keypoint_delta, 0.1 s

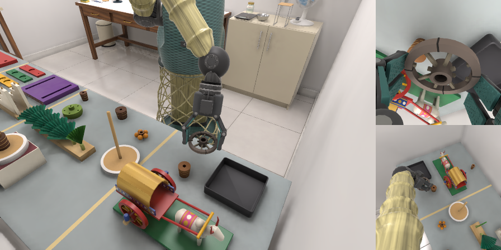R 51 463 480, -11 89 -45, 98 1 -22, 89. Camera 581, 1 64 77, 100 -2 0

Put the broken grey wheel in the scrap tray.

R547505457497498513473497490
